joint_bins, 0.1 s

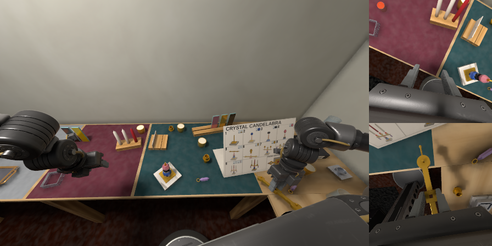R joints 48 86 -64 135 -85 1 -35, 227 -451 960, -22 11 -97, -13 -99 -8, 27. L joints 112 39 -118 137 -70 -18 4, 456 259 1055, 34 0 -94, 0 -100 0, 55. Torso joints 822. Base. Camera 131 -21 1523, 71 -18 -68, -25 -97 0

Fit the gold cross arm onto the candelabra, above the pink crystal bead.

142 123 115 130 127 128 127 50 128 128 128 128 128 128 128 126 128 128 128 128
